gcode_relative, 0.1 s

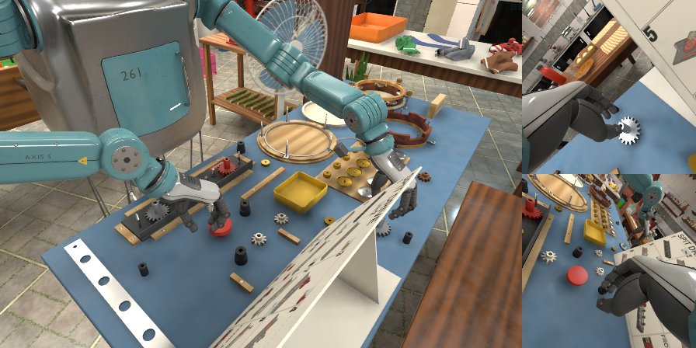R 425 -123 101, 0 0 -100, 56 83 0, 21, tips 15 29 124, 24 65 125, 6 65 125. L 678 196 71, 0 0 -100, -100 0 0, 22, tips 15 -28 125, 24 -65 126, 7 -66 126. Base. Camera 789 -391 560, -50 62 -60, 77 64 1

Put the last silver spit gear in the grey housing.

T1 G91 G1 X0.0 Y0.0 Z0.0 A0.0 B0.0 C0.0 S20.8
T2 G91 G1 X0.1 Y0.1 Z-0.6 A0.0 B0.0 C0.0 S21.8
M100 (base) -1.4 0.1 0.0
